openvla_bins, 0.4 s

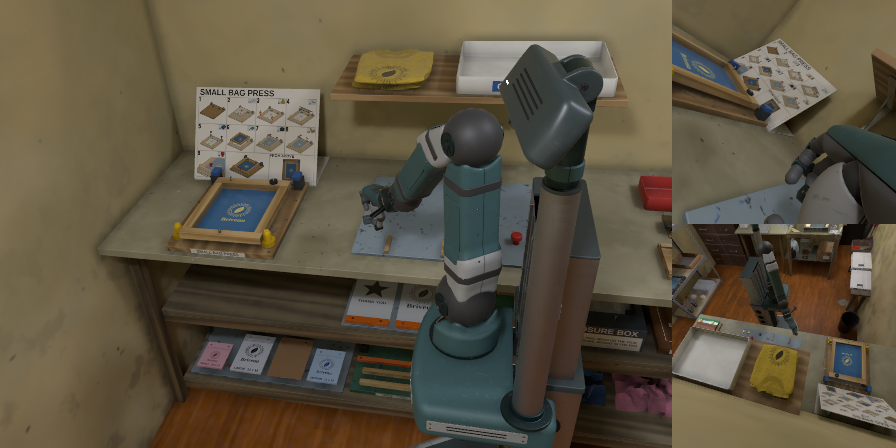R 89 -17 1572, -4 62 79, -36 -74 56, 21, tips 17 22 107, 17 72 108, 6 43 74. Base. Camera 1004, -7 -82 -57

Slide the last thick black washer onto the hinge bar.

128 128 128 128 128 128 56 128 128 128 128 128 128 128 128 128 31 128 127
